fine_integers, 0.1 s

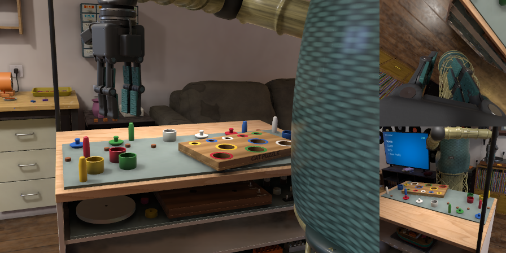R 369 358 251, 0 0 -100, 8 -100 0, 36. Camera -240 676 380, 76 -61 -24, -62 -79 2
36916,35760,25110,-31361,-1329,52,3610

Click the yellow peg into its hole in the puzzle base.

42318,35276,25095,-31408,-1743,-107,3611
